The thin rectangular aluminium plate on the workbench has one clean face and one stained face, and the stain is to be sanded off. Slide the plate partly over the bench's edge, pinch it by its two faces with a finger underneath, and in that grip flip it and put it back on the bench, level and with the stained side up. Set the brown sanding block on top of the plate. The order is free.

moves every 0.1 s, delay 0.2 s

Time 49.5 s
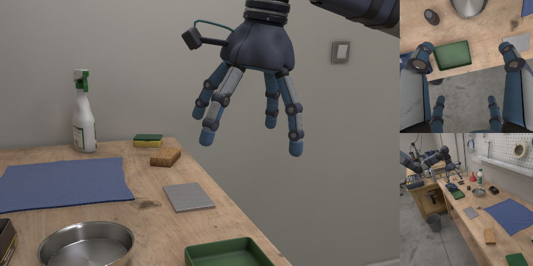C514 R516531381485599506563505577150t500414647i586500647m500586647r414500647e587495387

hold
R497500503500498501500t500504500i496500500m500496500r504500500
R493500507500494502500t500507500i493500500m500493500r507500500
R487500513501490504500t500510500i490500500m500490500r510500500
R482500518502487507500t500510500i490500500m500490500r510500500
R477499525502488510500t500507502i487500503m500487503r513500503
R472497533502492512500t500496500i501500500m500501500r499500500
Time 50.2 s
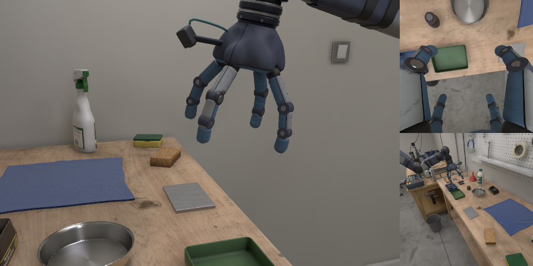C514 R510531387478597504551508585134t500425647i575500647m500575647r425500647e586495390

R470495539501499513500t500497499i500500499m500500499r500500499
R471494542499505514500t500500499
R474493543499507515500t500504499i501500499m500501499r499500499
R476491544499508515500t500518501i478500501m500478501r522500501
R480490541501504514500t500502500i500500499m500500499r500500499
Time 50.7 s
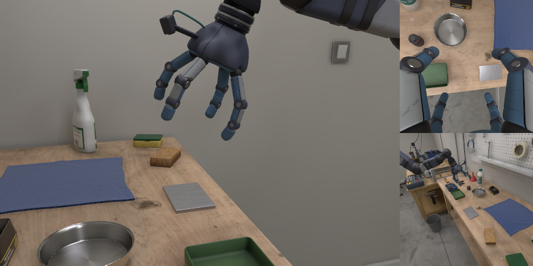C514 R493528410452588506548520585129t500427647i572500647m500572647r428500647e586494399

R484491534504499511500i503500499m500503499r497500499
R489493524507493508500
R491494515509488506500
R494496509510486505500i502500500m500502500r498500500
R495497504510486504500
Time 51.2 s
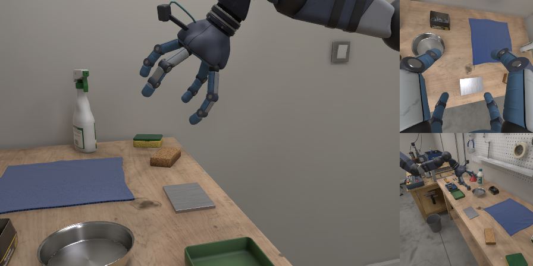C514 R485524424439578509538519591127t500428647i571500647m500571647r429500647e587493407

R496498501510485502500
R496498501510485502500
R497497501510485503500
R498498500510485503500
R498498500510486503500
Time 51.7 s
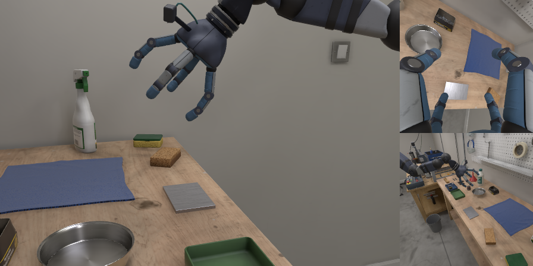C514 R483522425432573505507500600128t500428647i572500647m500572647r428500647e588493410

R498499499509486502500
R499499499509485502500
R499498499510485503500
R501499498510485503500
R501499497509485503500
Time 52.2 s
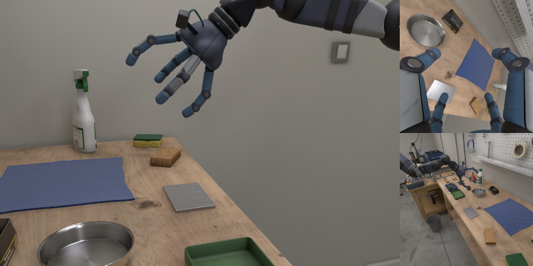C514 R482521425428569499482483597128t500428647i572500647m500572647r428500647e588493413

R501499498509485503500
R502499496509485504500
R503499496509485504500
R504500496509485503500
R503499495509485504500
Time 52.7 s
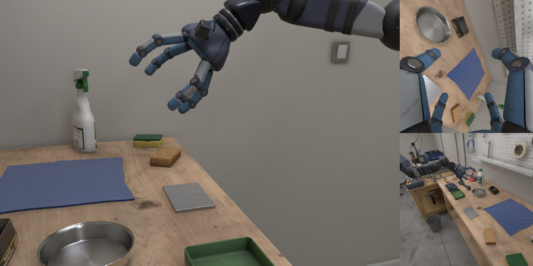C514 R483521422425565489456462581128t500428647i572500647m500572647r428500647e590493416

R505500495509485504500
R506501495508485504500
R505500495507486504500
R504499496506489503500
R503499497504493502500
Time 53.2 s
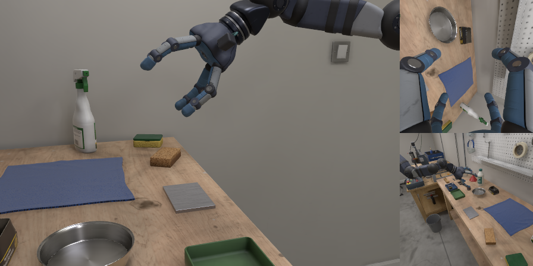C514 R486521419424562479440447559128t500428647i572500647m500572647r428500647e591493419

R502500499502496501500
hold
R500500500
hold
hold
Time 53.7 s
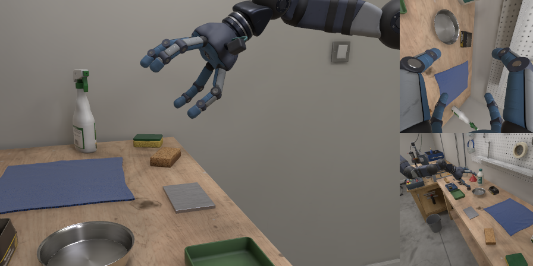C514 R487520418425561476438444555128t500428647i572500647m500572647r428500647e591493420

B501495500
B505483500
B510469500
B514457501
B516451501
B515452500
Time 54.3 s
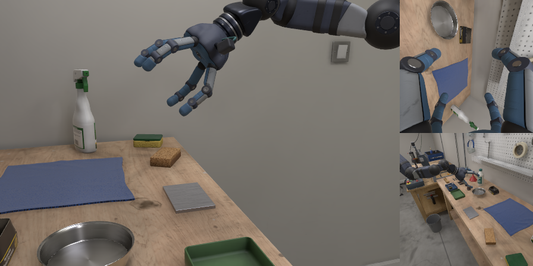C514 R479520428425561476438444555128t500428647i572500647m500572647r428500647e584493430

B513460500
B509472500
B504488500
hold
hold
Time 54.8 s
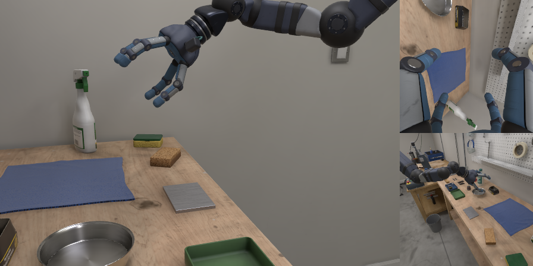C514 R468520445425561476437444555128t500428647i572500647m500572647r428500647e572493447

hold
hold
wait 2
R500502500
R500507500e500507500
R500513500e500514500
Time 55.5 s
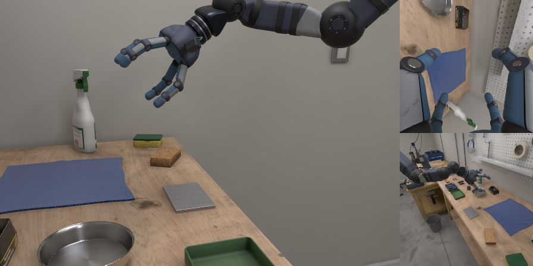C514 R468521444425561476437444555128t500428647i572500647m500572647r428500647e573493446

R500518500e500519500
R500521500e500520500
R500526500e501522499
R500525500e501522499
R500521500e500521500
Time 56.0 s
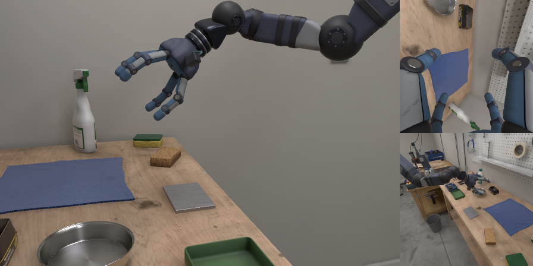C514 R468530444425561476437444555128t500428647i572500647m500572647r428500647e573503446

R500519500e500520500
R500520500e500520500
R500519500e500520500
R500519500e500520500
R500519500e500520500
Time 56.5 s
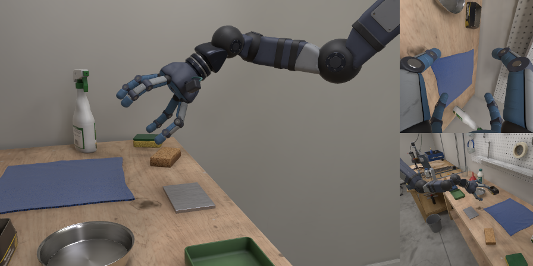C514 R468543444425561476437444555128t500428647i572500647m500572647r428500647e573514446

R500520500e500520500
R500520500e500520500
R500521500e500520500
R500520500e500520500
R500519500e500520500
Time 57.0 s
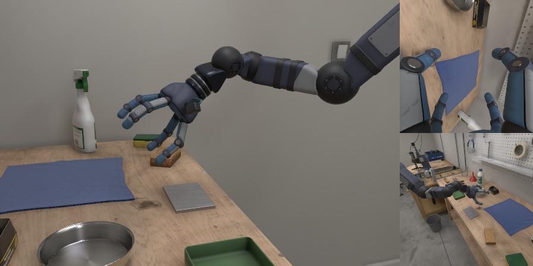C514 R468553444425561476437444555128t500428647i572500647m500572647r428500647e573525446

R500519500e500520500
R500520500e500520500
R500520500e500520500
R500519500e500520500
R500517500e499519501
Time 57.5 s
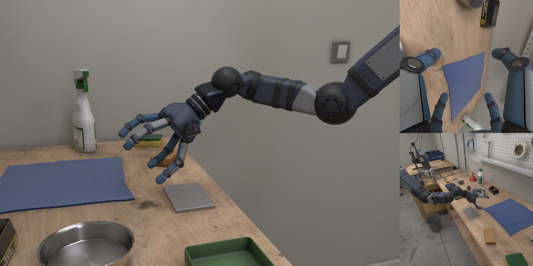C514 R468566444425561476437444555128t500428647i572500647m500572647r428500647e573537446

R500513500e498518502
R500508500e499511501
hold
hold
hold
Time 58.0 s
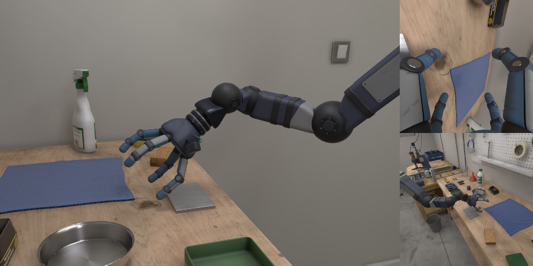C514 R468571444425561476438444555128t500428647i572500647m500572647r428500647e573544446

hold
hold
R502506498
R505511495
R506512494
R505511495500501500500
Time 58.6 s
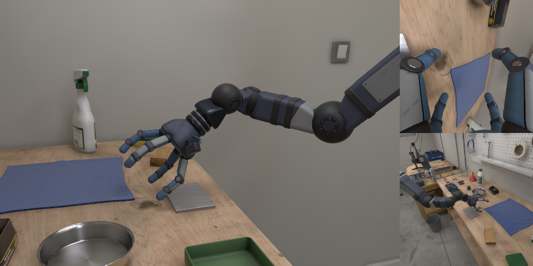C514 R470574443425561476437444555128t500428647i572500647m500572647r428500647e574545445

R503510497
R501508498
R500506500
hold
Rt500498500
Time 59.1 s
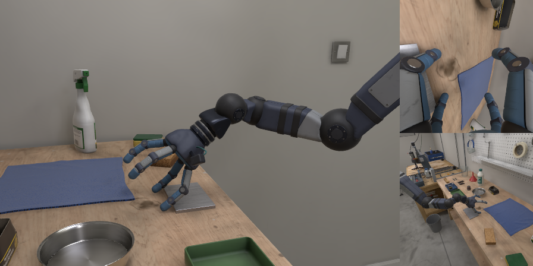C514 R471577442425562477438445555127t500429647i572500647m500572647r429501647e576547443

Rr499498500
R501505500
R505503501t500497500r498497500
R511501503501501501500
R520500507501505501500t500496499
R526501511501509500500
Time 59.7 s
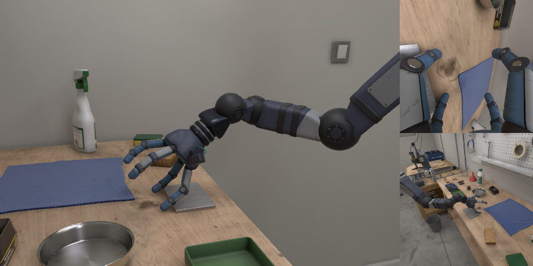C514 R472577442425562477438445556126t500429647i572500647m500572647r429501647e578548443

R530501514500512500500r497498499
R532501514500513500500
R532501512500513500500
R528501510500512500500
R521501508500509500500t500499500
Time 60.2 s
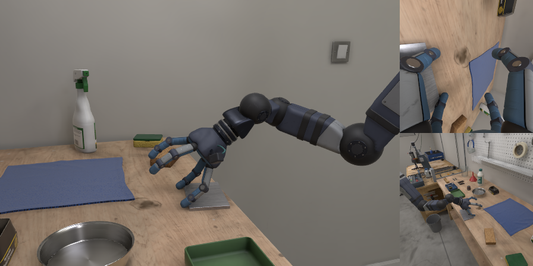C514 R486577449422562492449444566129t500427646i572500647m500572647r428499647e592557438

R514501505500506500500
hold
R503501501t500500499r497500500
Rt500501500
hold
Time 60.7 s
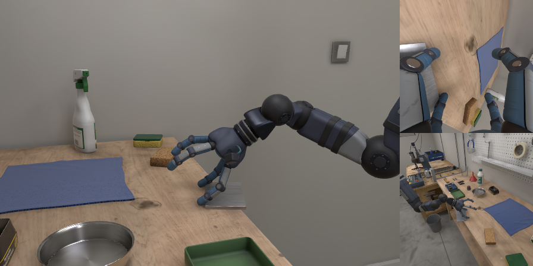C514 R494577452421561501458444572129t500427646i572500647m500572647r428499647e598560435

hold
R499496500t500502500i498500500m500498500r500500499
R501490500t500505500i495500500m500495500r504500500
R511487500500500503500t500509500i492500500m500492500r509500500
R524490500500500506500t500510500i490500500m500490500r511500500
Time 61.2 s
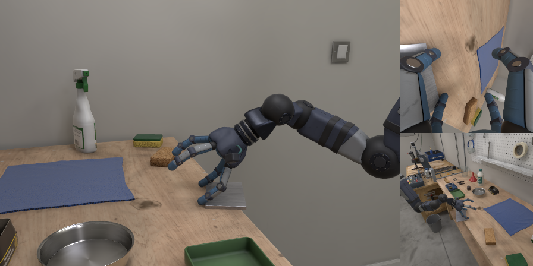C514 R494575452421562501458445572126t500429646i571500647m500571647r427500646e596559436

R539496499500500509500t500508500i489500500m500489500r512500500
R546500499500500511500t500506500i488500500m500488500r512500500
R550502498500500512500t500504500i488500500m500488500r512500500
R548503498501500512500t500505500i488500500m500488500r512500500
R541513498501499514500t500506500i488500500m500488500r511500500
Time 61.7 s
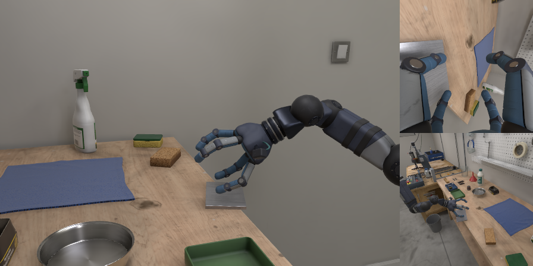C514 R515572452412547502468438572096t500442646i554500647m500554647r445500647e617565425

R532523499500499516500t500508500i488500500m500488500r511500500
R520531500500500516500t500509500i488500500m500488500r512500500
R509534500500501515500t500510500i488500500m500488500r512500500
R499528500500501515500t500510500i488500500m500488500r512500500
R493519500501500515500t500511500i495500500m500495500r511500500
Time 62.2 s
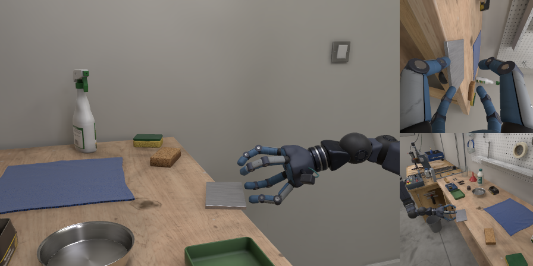C514 R530582451403524501484432571071t500452646i539500647m500539647r460500647e628564406

R489510501501500512500t500511500i495500500m500495500r505500500
R489505501500501508500t500511500i496500500m500496500r505500500
R490502500500500504500t500504498i491500497m500491497r508500497
R492501500500500503500t500516494i473500488m500473488r527500488
R495500500t500501500i500500501m500500501r500500501
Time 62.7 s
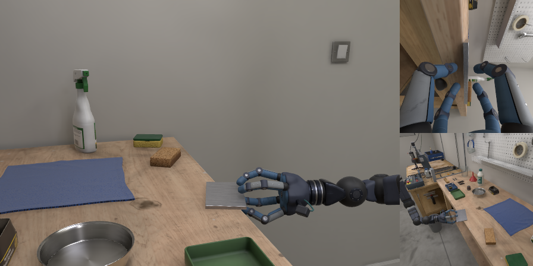C514 R525589451400502502500429571042t500469646i527500646m500527646r473500646e627565411

Rt500500502i507500503m500507503r493500503
Rt500498502i502500502m500502502r498501502
Rt500500502i506500502m500506502r494500502
Rt500500501i501500501m500501501r499500501
Rt500502500i499500501m500499501r501500501
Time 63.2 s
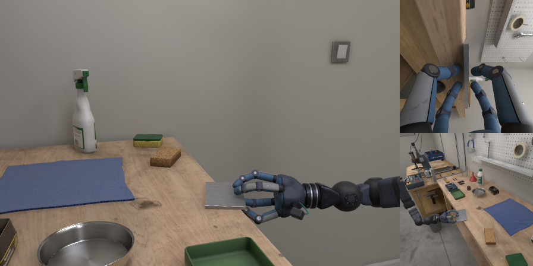C514 R524589451400500502502429571035t500473647i524500646m500524646r476500646e627565412

Rt500505500i496500500m500496500
Ri495500500m500495500r505500500
Rt500504500i495500500m500495500r504500500
Rt500505500i496500500m500496500r504500500
Ri495500500m500495500r505500500
Rt500504500i495500500m500495500r505500500
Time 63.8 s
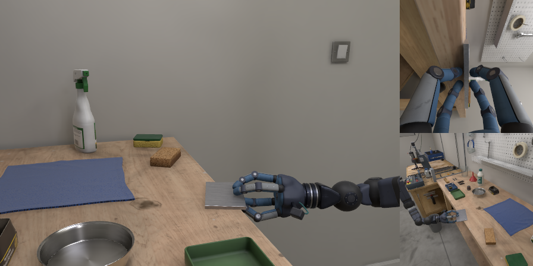C514 R524589451400500502502429571021t500480646i518500646m500518646r482500646e627565412

Rt500504500i495500500m500495500r505500500
Rt500504500i497500500m500497500r503500500
Rt500505500i500500499m500500499r500500499
Rt500505497i490499495m499490495r510501495
Rt500516490i473499483m499473483r527501483
Rt500521486i467499477m499467477r533501478
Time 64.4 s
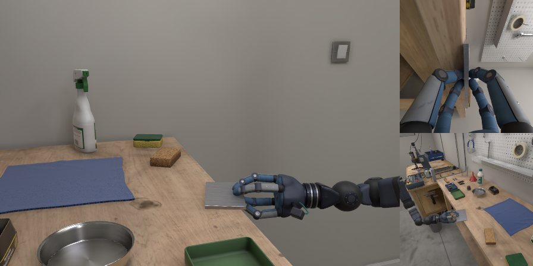C514 R524589451400500502501429571013t500486647i514501647m501514647r486499646e627565412

Ri470498479m498470479r529503480
Rt500520486i470497478m497470478r527505480
Rt500523484i466496474m497466474r530506477
R500496500t500525481i463496469m497463469r533506472
R500491500501500500500t500526480i462496467m496462467r535506470
R500483500503500500500t500526481
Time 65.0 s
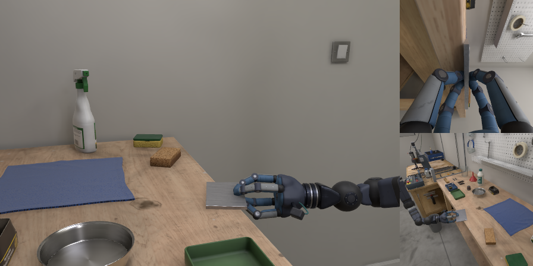C514 R524589451400500502502429571006t500488645i510502645m502510645r491496644e627565412

R498474501507500500500i463494467r535508470
R490467501512500500500
R483464500517500500500i464493469m499462468r535510470
R476465501519500500500
R475470501521500500500i464492469r535511470
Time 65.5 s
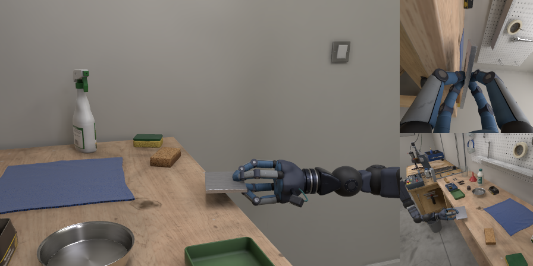C514 R520574451400501502501418557005t500489644i509504644m500510645r491495644e629565410

R483482501529500500500
R495494500539500500500i464491468r535513469
R501499500547499500500
R500500500551500499500
R499500500553500499500i464489468m499462467r535514469
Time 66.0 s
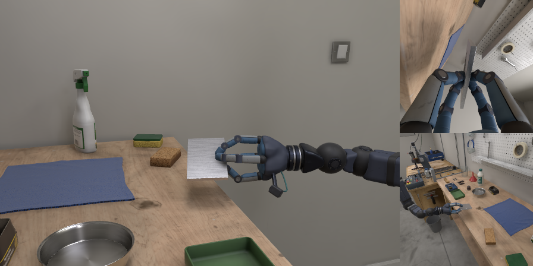C514 R513566452400500502500400496005t500489644i509503644m501510645r491495644e627565414

R500500499554500499500
R500499501554500500500r535515469
R500499500554500499500
R500500500554500499500i464488468r535516469
R500500500553500499500
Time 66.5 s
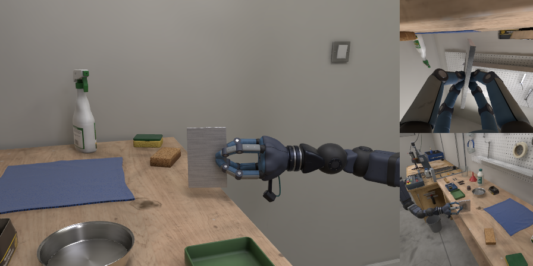C514 R513566452400500502498451413005t500489644i509503644m501510645r491495644e627565414

R500499500549500499500i463487467r535517469
R501500500544500499500
R507507500534500500500i463486467r535518469
R513515500524500500500
R519523499519500500500
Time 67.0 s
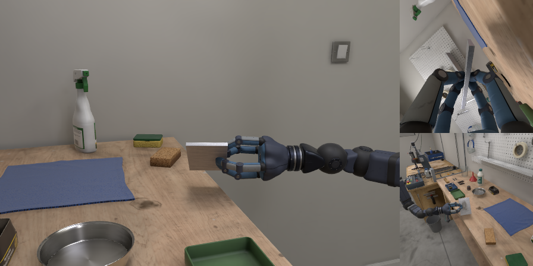C514 R514567452400500502498534406006t500489644i510503645m501510645r491496644e627565413

R522527499518500500500i463485467r535520469
R518526500518500500500
R511522500517500500500
R504516500513500500500i463484467r535521469
R501511500509500499500
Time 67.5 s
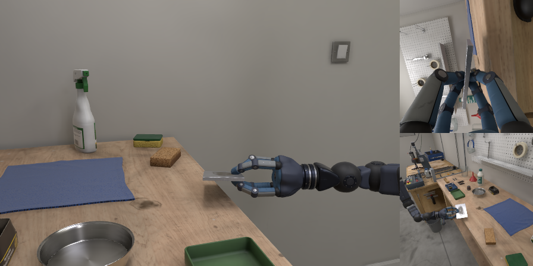C514 R524581451400499503498564423006t500489644i510503645m501510645r491496644e628565410

hold
R500501500501500500500i463483466m497462467
hold
hold
R499503500
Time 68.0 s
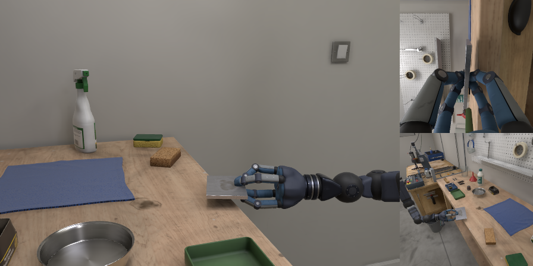C514 R524584451400500503498570429006t500489644i510503645m502510645r491496644e628565410

R498507500t501526481i463482466
R498508500
R498509500
R499508500501499500500t501526481i463481465m496462467
R500506501t501520487i467485473m497469477r530517476
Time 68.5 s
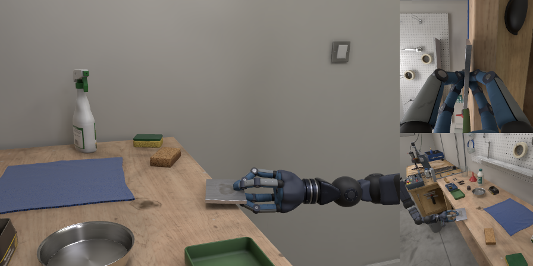C514 R523588451400500502498571429006t500489644i510503645m502510645r491496644e627565412

R500503501500500500500t500507496i488496493m499488493r512505493
Rt500499500i500501500m499500500r500499500
Ri500501500m499500500r499500500
Rm499500500
Rt500500499i500499499m499500499r499501499
Rt500498499i502499499m499502499r498501499
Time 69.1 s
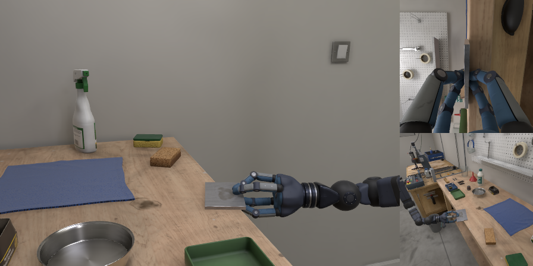C514 R523589452400500502499571429011t500486645i513504646m503513646r489496645e626565413

Rt500492500i508498500m498508499r490502500
Rt500486501i514497500m498514500r483503501
Rt500487502i513498501m498514501r486503502
Rt500494501i508499501m499508501
Rt500500501i503499501m499503501
Rr499501501
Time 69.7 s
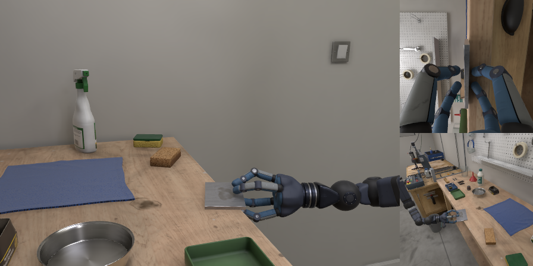C514 R523589452400500502499571429038t500472646i527500646m500526646r473499646e626565413

hold
Rm499502501
hold
Rm499502502
R501500499t500498500i502500500m499504502r498500500
R506499499500501496500t500494500i506500500m499509502r495500500
R512498499500501491500t500491500i509500500m499513501r491500500
R514493498499500487500t500490500i511500500m500512499r489500500
R512487499499500484500t500489500i511500500m501510499r488500500
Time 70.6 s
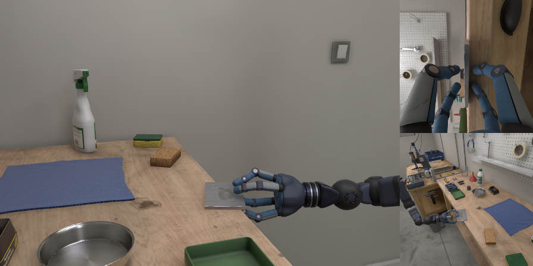C514 R525589451400505503501571429046t500469647i530500646m499531648r470500647e628565409

R505482500500501482500t500489500i512500500m501509499r488500500
R498479501500500481500t500492500m500507500
R488482501500500483500
R480488503500501486500
R473494501499500488500m500501500
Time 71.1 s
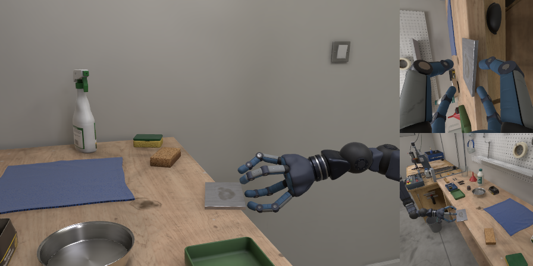C514 R528581451407536503523566429075t500454647i545500647m500545647r455500647e628565410

R467498502499500490500
R465500501500500491500i501500500
R468500500500500492500
R477500501500500494500
R486499501500500496500
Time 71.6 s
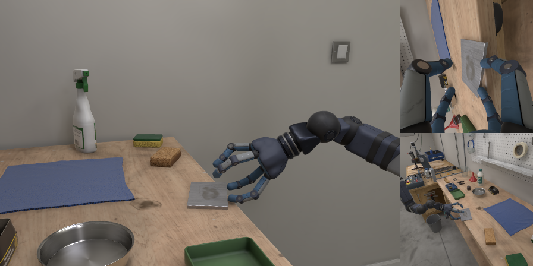C514 R512580452416554503536559428077t500453647i547500646m500547647r454500647e614565426

R495495500500501498500
R499487500500503501500t500498500i502500500m500502500r498500500
R503479499500505502500t500495500i505500500m500505500r495500500
R504474499500506502500t500492500i508500500m500509500r491500500
R502478500500505502500t500490500i510500500m500511500r489500500
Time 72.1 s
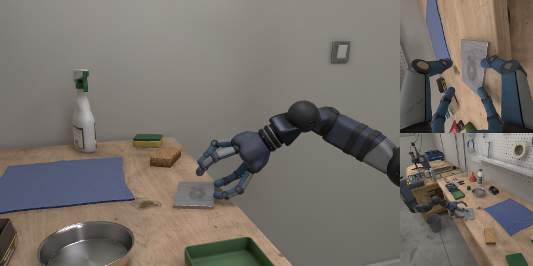C514 R508574452418558507535558426081t500452647i549500646m500548647r452500647e609564429

R501486500500504501500t500489500i511500500m500512500r488500500
R501494500t500488500i512500500m500512500r488500500
Rt500490500i510500500m500510500r490500500
hold
hold
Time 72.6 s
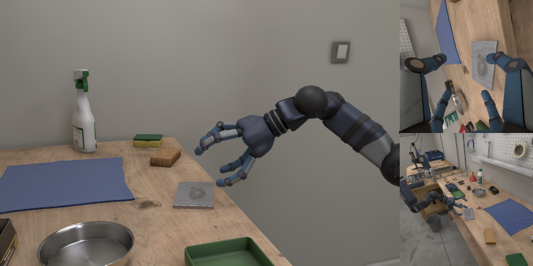C514 R508567452418556512529559424111t500437647i563500647m500563647r437500647e606563431

hold
hold
R500500499
hold
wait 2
R497499504t500498500i503500500m500503500r497500500
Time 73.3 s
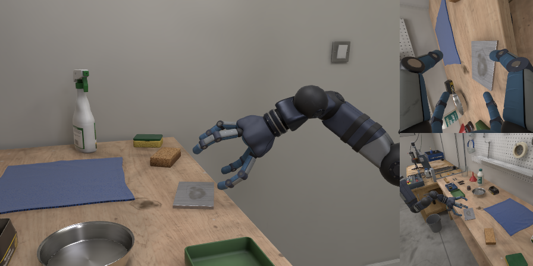C514 R508567452418556512529558424119t500432647i567500647m500567647r433500647e606563431

R493499511t500494500i507500500m500506500r494500500
R486498522500501501500t500491500i510500500m500509500r491500500
R481498530t500489500i511500500m500511500r489500500
R477497537501501501500t500489500i511500500m500511500r489500500
R474496542501502502500t500491500i509500500m500509500r490500500
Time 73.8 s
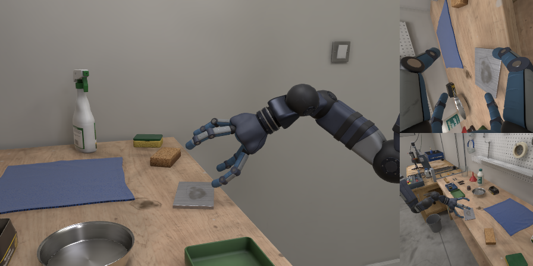C514 R503567460418556512528559424137t500423647i577500647m500577647r424500647e602561436

R474496543500503502500
R474496543m500502500r498500500
R474496543501502501500
R474496543501502502500
R474496542500502502500
